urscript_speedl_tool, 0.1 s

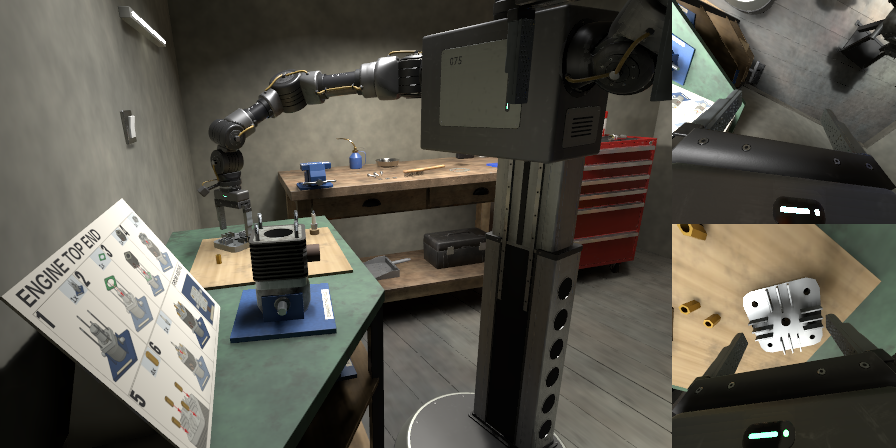R -325 361 1161, 0 100 0, -81 0 59, 110. L 210 -2 357, 0 100 0, 51 0 -86, 110. Base. Camera 425, -1 30 95, 100 4 0

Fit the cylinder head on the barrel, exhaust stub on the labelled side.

speedl(in_tool([-0.006, 0.011, 0.022, 0.00, 0.00, 0.00]), a=5) # right
rq_move(0) # right
speedl(in_tool([0.000, 0.000, 0.000, 0.00, 0.00, 0.00]), a=5) # left
rq_move(0) # left
set_base([0.000, 0.000, 0.00])
